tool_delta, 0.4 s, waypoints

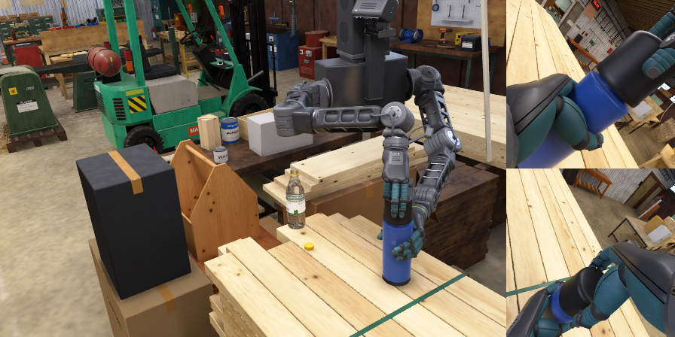R 331 577 1017, -1 100 1, -29 1 -96, 80, tips 15 -1 124, 24 94 125, 6 95 125, -10 40 66. L 312 694 1015, -91 23 -34, -35 0 94, 52, tips 15 -17 123, 21 -91 126, 4 -78 125, -12 -84 122. Base. Camera 2090, -3 40 91, 100 8 0

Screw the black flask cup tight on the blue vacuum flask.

R500500501500500409501t500499500m500500500r500500500 L498500499500499501486t499474495i499511501m500509498r501503500 B500500500
